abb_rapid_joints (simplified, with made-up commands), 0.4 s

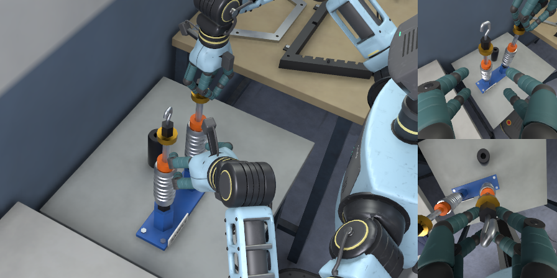R joints 126 20 -101 85 -57 95 -2, 451 -46 1059, 0 0 -100, -43 -90 0, 18, tips 18 -16 131, 19 18 131, -19 6 127, -19 -5 127. L joints 45 76 -8 139 -79 73 -76, 399 169 1085, 53 -55 -64, -72 -69 0, 54, tips 19 35 131, 19 -35 131, -19 -35 131, -19 35 131. Torso joints 598. Base. Camera 212 811 1897, 17 -65 -74, -94 -34 8
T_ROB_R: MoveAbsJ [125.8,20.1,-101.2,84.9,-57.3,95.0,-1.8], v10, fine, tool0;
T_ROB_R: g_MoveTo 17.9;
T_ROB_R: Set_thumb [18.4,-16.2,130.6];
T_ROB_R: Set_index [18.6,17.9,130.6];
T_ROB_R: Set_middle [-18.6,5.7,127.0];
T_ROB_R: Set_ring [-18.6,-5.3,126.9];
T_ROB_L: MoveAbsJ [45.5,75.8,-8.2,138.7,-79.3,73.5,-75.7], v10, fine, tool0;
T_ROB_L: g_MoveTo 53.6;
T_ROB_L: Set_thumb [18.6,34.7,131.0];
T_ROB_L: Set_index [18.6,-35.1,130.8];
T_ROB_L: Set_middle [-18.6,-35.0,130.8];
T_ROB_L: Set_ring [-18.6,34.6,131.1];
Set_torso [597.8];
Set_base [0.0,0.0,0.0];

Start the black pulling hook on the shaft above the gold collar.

T_ROB_R: MoveAbsJ [130.7,15.3,-109.8,79.6,-50.7,91.1,50.5], v100, fine, tool0;
T_ROB_R: g_MoveTo 2.9;
T_ROB_R: Set_thumb [18.6,-0.1,124.5];
T_ROB_R: Set_index [18.6,-9.0,117.7];
T_ROB_R: Set_middle [-18.6,-7.3,120.0];
T_ROB_R: Set_ring [-18.6,7.6,119.9];
T_ROB_L: MoveAbsJ [45.7,75.7,-8.4,138.8,-79.4,73.6,-75.6], v10, fine, tool0;
T_ROB_L: g_MoveTo 54.0;
T_ROB_L: Set_thumb [18.6,34.8,131.0];
T_ROB_L: Set_index [18.6,-35.4,130.8];
T_ROB_L: Set_middle [-18.6,-34.9,130.8];
T_ROB_L: Set_ring [-18.6,34.2,131.0];
